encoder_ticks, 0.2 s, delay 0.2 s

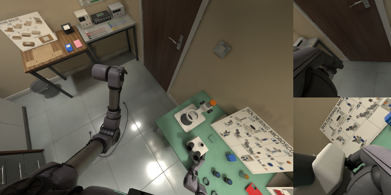R joints -28 17 57 -155 -60 -87, 269 -341 83, 92 39 0, 39 -92 0, 96, tips 15 -12 123, 26 104 125, 5 106 126, -16 106 122, -40 102 103. L joints 26 -2 108 -2 -96 -1, 565 262 351, 0 0 -100, -100 0 0, 96, tips 15 12 123, 26 -105 124, 5 -106 125, -16 -106 122, -40 -102 103. Torso joints 611. Base. Head 13 65. Camera 219 14 922, 40 9 -91, 23 -97 0
1725,2244,2692,286,1371,1055,96,15,-12,123,26,104,125,5,106,126,-16,106,122,-40,102,103,2339,2027,3274,2028,952,2041,96,15,12,123,26,-105,124,5,-106,125,-16,-106,122,-40,-102,103,611,0,0,2048,2196,2793

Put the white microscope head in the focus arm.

1736,2238,2697,284,1386,1047,96,15,-12,123,25,105,124,5,106,126,-16,107,122,-40,102,103,2339,2028,3275,2028,952,2042,96,15,12,123,26,-105,124,5,-106,125,-16,-106,122,-40,-102,103,611,0,0,2048,2196,2793
